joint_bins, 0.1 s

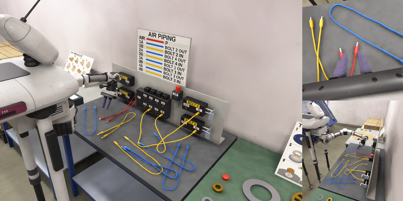R joints -62 99 102 72 -112 -110 162, 689 259 943, -49 -8 -87, -14 99 -1, 26. Torso joints 649. Base. Camera -150 -853 1705, 69 57 -46, 65 -76 4

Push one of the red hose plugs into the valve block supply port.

127 126 129 130 130 129 130 60 128 128 128 128
